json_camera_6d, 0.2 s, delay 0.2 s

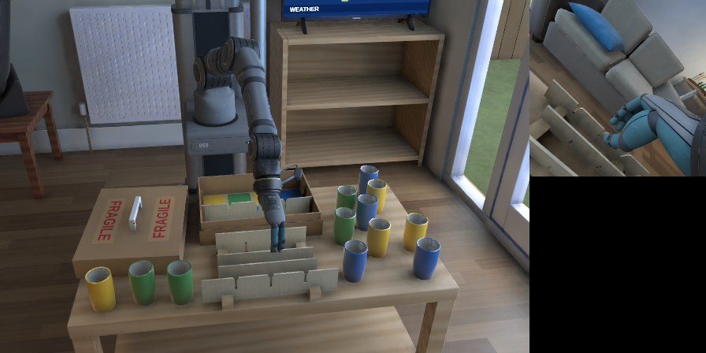R 26 151 1098, 0 90 44, 12 44 -89, 16, tips 13 25 105, 18 53 105, 3 53 105. Base. Camera 1256, 0 -87 -49
{"arm": {"position": [0.026, 0.151, 1.098], "rotation": [0.993, -0.053, 0.105, 0.117, 0.441, -0.890], "gripper": 0.016, "thumb": [0.013, 0.025, 0.105], "index": [0.018, 0.053, 0.105], "middle": [0.003, 0.053, 0.105]}, "base": [0.000, 0.000, 0.000]}

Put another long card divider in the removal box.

{"arm": {"position": [0.030, 0.204, 1.091], "rotation": [0.991, -0.067, 0.113, 0.131, 0.427, -0.895], "gripper": 0.015, "thumb": [0.013, 0.025, 0.105], "index": [0.018, 0.053, 0.105], "middle": [0.003, 0.054, 0.105]}, "base": [0.000, 0.000, 0.000]}
